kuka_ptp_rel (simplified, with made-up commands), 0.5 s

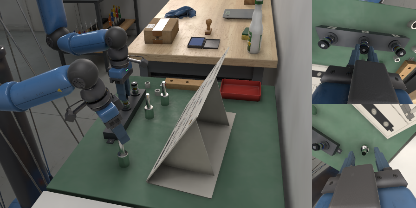R joints -2 -6 117 11 -98 -38, 438 -160 127, 22 20 -95, 68 -73 0, 56. L joints -22 -8 114 0 -106 -164, 359 104 91, 0 0 -100, 10 100 0, 25. Torso joints 761. Base. Camera 743 -810 669, -23 81 -54, 97 24 -7

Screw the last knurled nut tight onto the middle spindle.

R: PTP_REL {A1 -0.01, A2 -0.03, A3 -0.04, A4 -0.01, A5 0.09, A6 -0.01}
L: PTP_REL {A1 -0.09, A2 0.01, A3 0.03, A4 -0.11, A5 -0.06, A6 22.73}
L: GRIP(33.3)
